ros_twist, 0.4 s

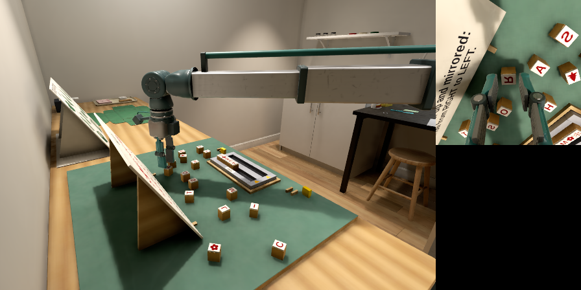R 684 -660 61, 0 0 -100, -83 -55 0, 29. Base. Camera 899 -44 370, -51 -77 -38, -83 55 -1

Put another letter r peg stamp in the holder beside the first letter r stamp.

twist: {linear: {x: 0.002, y: -0.003, z: -0.044}, angular: {x: 0.00, y: 0.00, z: 0.00}}
gripper: {position: 0.029}
cmd_vel: {linear: {x: 0.000, y: 0.000}, angular: {z: 0.000}}
